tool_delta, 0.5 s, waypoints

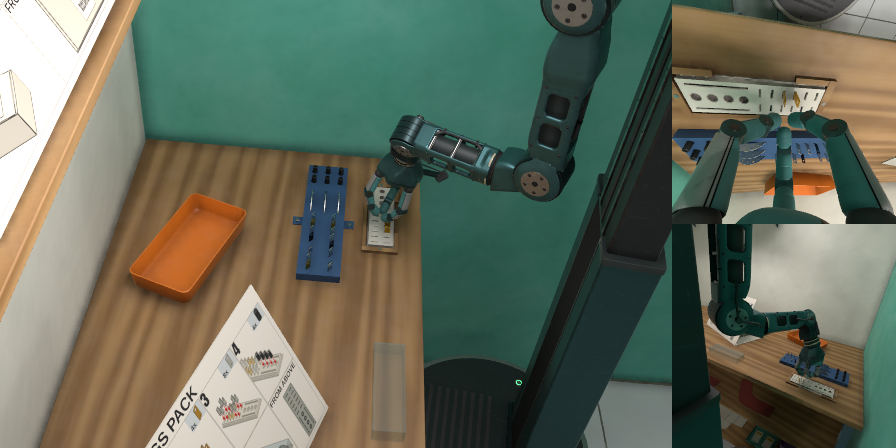R 175 1235 1301, -25 96 -10, -42 -21 -89, 9, tips 0 -13 153, 12 7 152, -10 6 152. Base. Camera 1292, 4 70 71, 100 -6 0

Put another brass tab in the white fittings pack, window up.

R424562526493508428501t500500500i500499501m499500500 B500500499
